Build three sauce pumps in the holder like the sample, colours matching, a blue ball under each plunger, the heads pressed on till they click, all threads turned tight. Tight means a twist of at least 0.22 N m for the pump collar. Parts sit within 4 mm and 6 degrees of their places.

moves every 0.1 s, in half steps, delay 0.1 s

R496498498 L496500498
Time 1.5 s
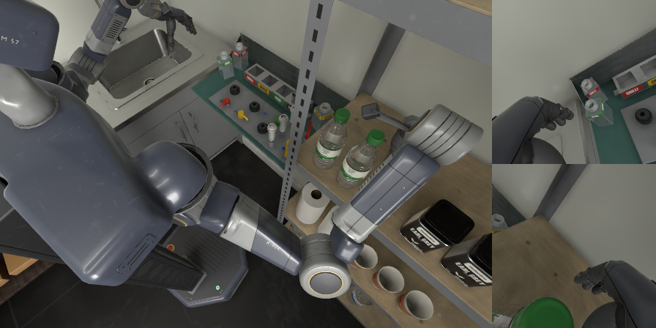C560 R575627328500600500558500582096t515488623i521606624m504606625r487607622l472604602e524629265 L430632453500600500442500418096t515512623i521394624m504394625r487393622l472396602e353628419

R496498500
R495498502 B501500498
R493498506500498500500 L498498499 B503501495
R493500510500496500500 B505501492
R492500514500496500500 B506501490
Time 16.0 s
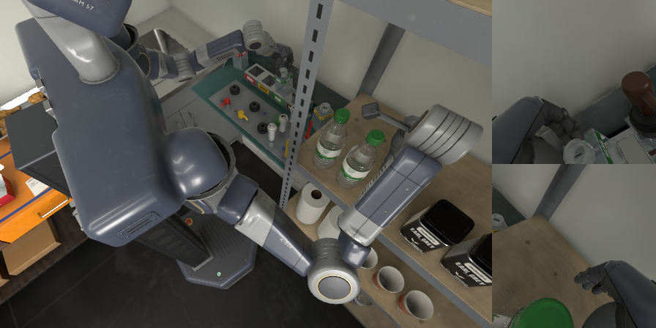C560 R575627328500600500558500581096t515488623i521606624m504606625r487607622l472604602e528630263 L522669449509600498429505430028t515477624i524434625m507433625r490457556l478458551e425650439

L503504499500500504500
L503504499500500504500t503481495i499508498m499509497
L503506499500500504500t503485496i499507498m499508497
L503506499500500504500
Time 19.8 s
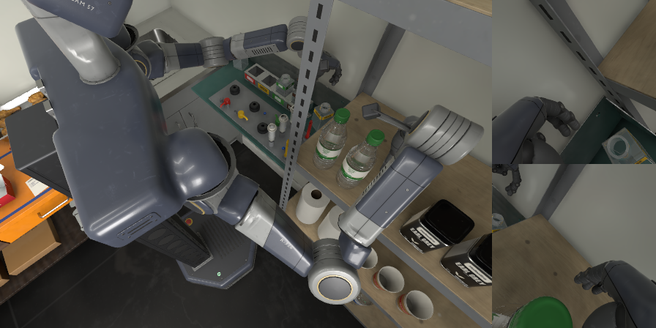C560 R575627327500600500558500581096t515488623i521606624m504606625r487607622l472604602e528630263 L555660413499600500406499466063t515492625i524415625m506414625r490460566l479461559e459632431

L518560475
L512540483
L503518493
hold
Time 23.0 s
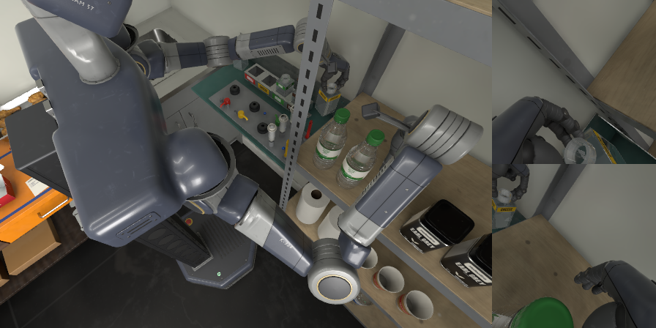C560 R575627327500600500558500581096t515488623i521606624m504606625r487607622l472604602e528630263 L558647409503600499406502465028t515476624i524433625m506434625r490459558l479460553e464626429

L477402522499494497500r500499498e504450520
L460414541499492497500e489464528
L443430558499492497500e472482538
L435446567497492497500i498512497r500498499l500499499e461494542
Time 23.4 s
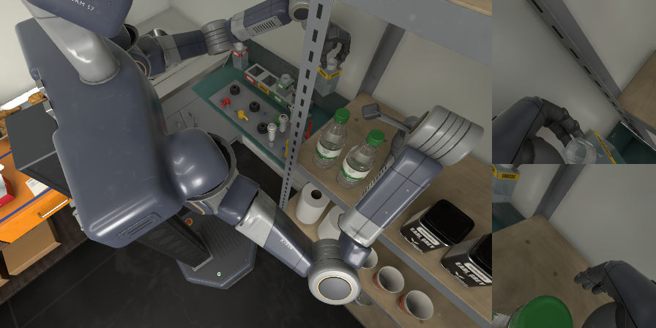C560 R575627327500600500558500581096t515488623i521606624m504606625r487607622l472604602e528630263 L551629417505600499408504460028t515476624i524433625m506434625r490459556l478459551e461618435

L431460574499492497500e454500543
L429468575499492497500e448502542
L429476575499492497500
L426484576499492497500
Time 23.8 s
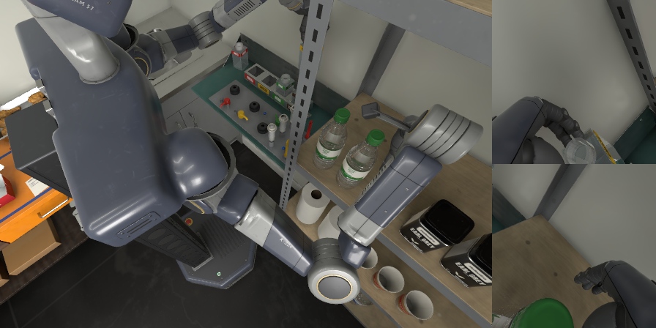C560 R575627328500600500558500581096t515488623i521606624m504606625r487607622l472604602e528630263 L536621434508600498411506454028t515476624i524433626m506434625r490457556l478458551e450619445

L425496578499492497500
L428510577499492497500
L434534569499492497500e434538516
L442558560499492497500e430552505
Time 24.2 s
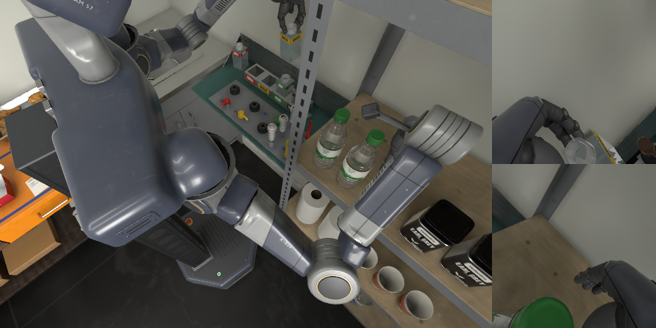C560 R574627328500600500558500581096t515488623i521606624m504606625r487607622l472604602e528630263 L521624450510599498414508449028t515476624i524433626m506434625r490457556l478458551e435626450

L454578547501492498500e436566491
L463590538501492498500e443570481
L465594533499492497500e444568473
L465592533499492497500e445564466
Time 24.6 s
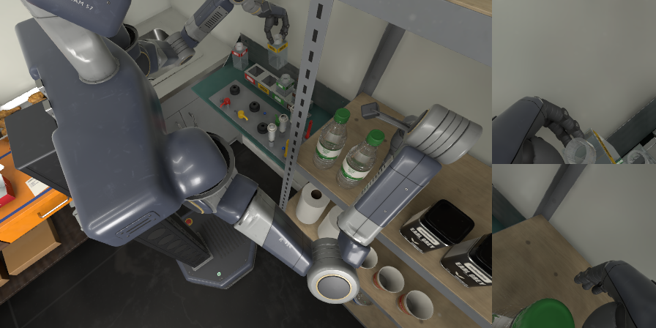C560 R574627328500600500558500581096t515488623i521606624m504606625r487607622l472604602e528630263 L513643460512599498418509444028t515476624i524433626m506434625r490457556l478458551e421641446

L468588532501494498500e451558463
L470582528501496498500e459550464
L477562522
L484540515
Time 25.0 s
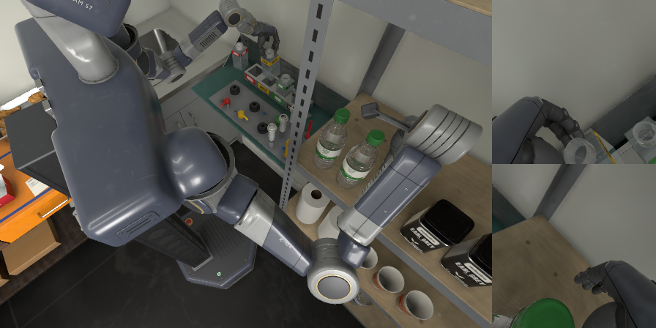C560 R574627328500600500558500581096t515488623i521606624m504606625r487607622l472604602e528630263 L507661466514599498420510441028t515476624i524433626m506434625r490457556l478458551e412652439

L490518507
hold
hold
hold
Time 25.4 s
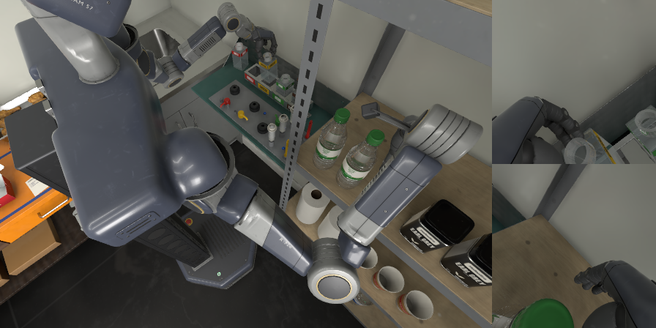C560 R574627328500600500558500581096t515488623i521606624m504606625r487607622l472604602e528630263 L506663467514599499420510441028t515476624i524433626m506434625r490457556l478458551e411654437

L498498499
L498500499i498512496m500509497
L498502499499500497500
L496504498496500494500
L496506498496500494500
L496506498496500494500
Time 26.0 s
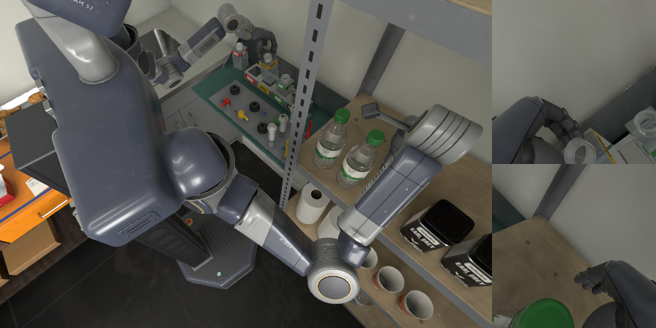C560 R575627328500600500558500581096t515488623i521606624m504606625r487607622l472604602e528630263 L506664467516599497420511441028t515476624i523433625m506434625r490457556l478458551e410655436

L496508498
L496508498
L494504499
L491500500
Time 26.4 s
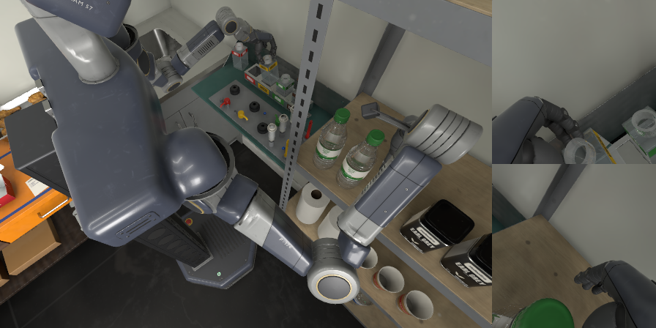C560 R574627328500600500558500581096t515488623i521606624m504606625r487607622l472604602e528630263 L506666466518598496420512441028t515476624i523433625m506434625r490457556l478458551e409657434

L489498500
L490500498
L496504498499500502500
L501506498500500504500
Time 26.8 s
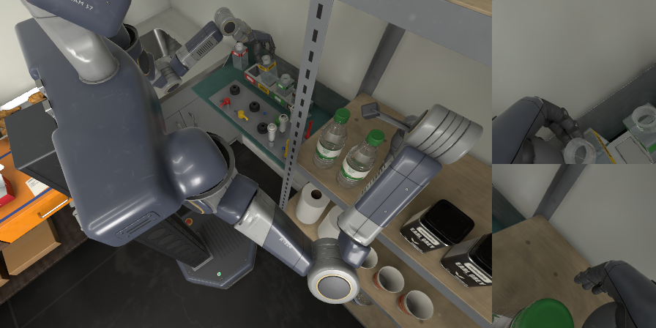C560 R574627328500600500558500581096t515488623i521606624m504606625r487607622l472604602e528630263 L504667466518598496420512441028t515476624i523433625m506434625r490457556l478458551e408657434

L503508499499500506500
L504508500499500506500
L504506500500500504500
L503504497500500504500
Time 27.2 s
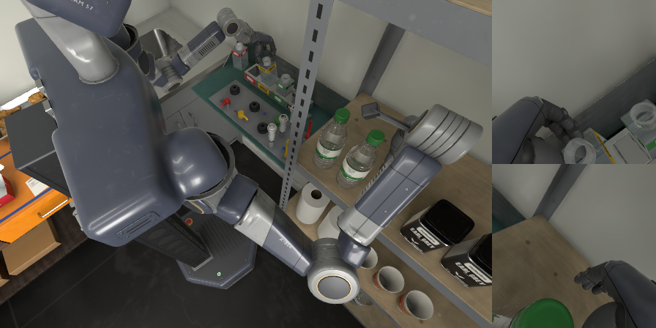C560 R575627328500600500558500581096t515488623i521606624m504606625r487607622l472604602e528630263 L506669467514599495420508441028t515476624i523433625m506434625r490457556l478458551e410656435

L503504497500500504500
L505504498500500504500
L504504500500500504500
L504504500500500504500
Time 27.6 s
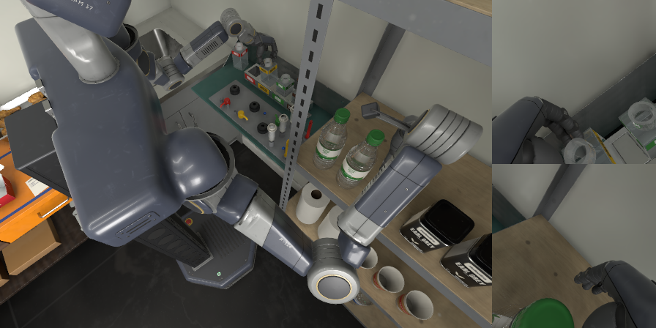C560 R574627328500600500558500581096t515488623i521606624m504606625r487607622l472604602e528630263 L507670466510599496420506441028t515476624i523433625m506434625r490457556l478458551e412655436

L505506498500500504500
L503506499500500504500
L503504499500500504500
L503504499501500503500
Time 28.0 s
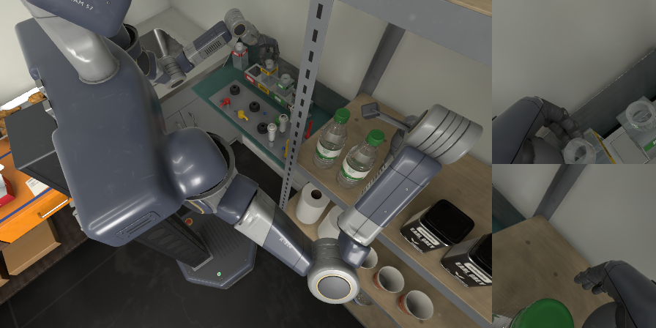C560 R574627328500600500558500581096t515488623i521606624m504606625r487607622l472604602e528630263 L508671466507600496419503441028t515476624i523433625m506434625r490457556l478458551e414654437

L503506499501500503500
L503506499501500503500
L503506499
L498508499
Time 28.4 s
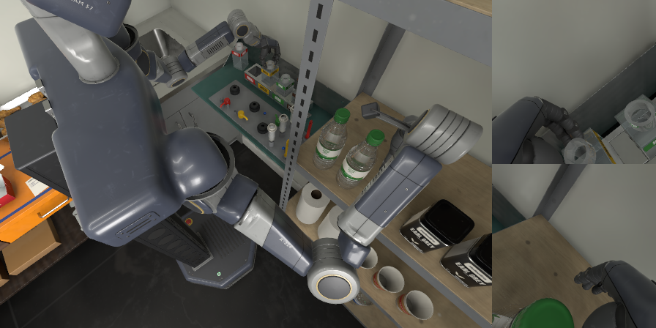C560 R574627328500600500558500581096t515488623i521606624m504606625r487607622l472604602e528630263 L509673466505600496419502441028t515476624i523433625m506434625r490457556l478458551e415653437

L496508498
L498508499
L498508499
L498508499
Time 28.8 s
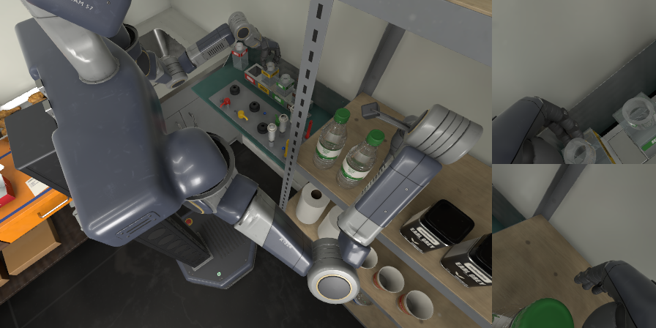C560 R574627328500600500558500581096t515488623i521606624m504606625r487607622l472604602e528630263 L509675466505600496419501441028t515476624i523433625m506434625r490457556l478458551e415654436

L497508501
L497508501
Le498496505
L496500498
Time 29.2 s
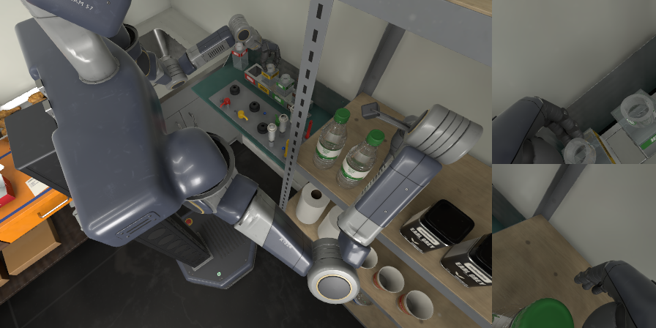C560 R574627328500600500558500581096t515488623i521606624m504606625r487607622l472604602e528630263 L509677466505600496419502441028t515476624i523433625m506434625r490457556l478458551e414654436

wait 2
Lt502484496i499510497m500507498
Lt501495499i500503499m500502499
Lt500501500i500499500m500499500
L498496499t500502500i500498500m500498500
L497486501t500503500i500497500m500497500
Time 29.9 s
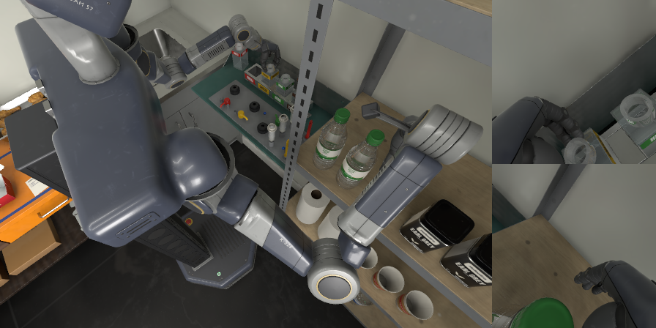C560 R575627328500600500558500581096t515488623i521606624m504606625r487607622l472604602e528630263 L509677466505600496419502441031t515478624i524431625m506433625r490457556l478458551e414654436

L492472503500502500500t500504500i500496500m500496500
L470466517500510500500t500511500i500488500m500487500r500502504l501502504
L448468533501518503500t500512500i500486500m500484500l500501503
L430478548501526503500r500502507l501502506
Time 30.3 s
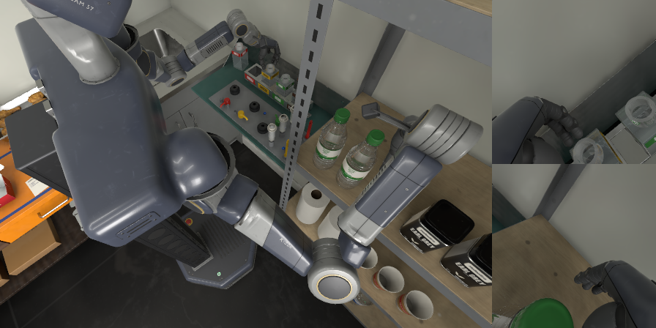C560 R575627328500600500558500581096t515488623i521606624m504606625r487607622l472604602e528630263 L505672469504600496416501445046t515485624i524423625m506424625r490458558l478459552e411652439

L422490557502532501500l500501503
L425500565502534501500i500498500l500500502
L432500573502534501500r500500502l500500502e470470522
L440498578503534503500r500500502
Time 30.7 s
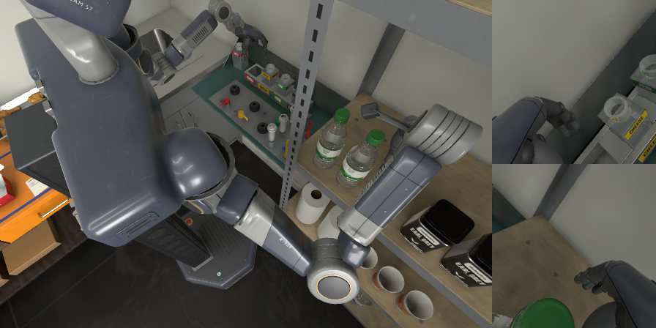C560 R574627328500600500558500581096t515488623i521606624m504606625r487607622l472604602e528630263 L489670482502600497406501466062t515492624i524415625m506415625r490459563l478460556e402649441

L446498581504534502500
L454500578504532502500r500500502l500500502
L459500571504526502500
L469498554502518501500l501500501
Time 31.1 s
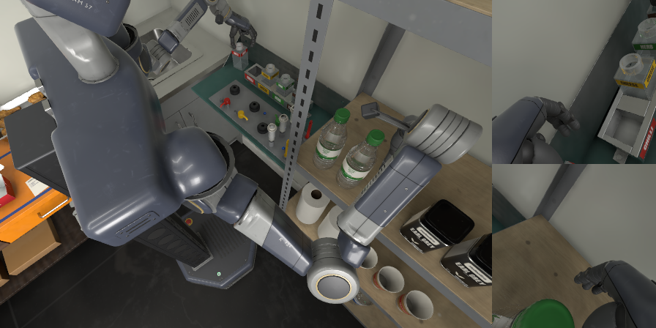C560 R574627328500600500558500581096t515488623i521606624m504606625r487607622l472604602e528630263 L479670500500600499400500490062t515492624i524415625m506415625r490459565l478461559e402640448

L480498535
L491498516502502501500
L497498503
hold
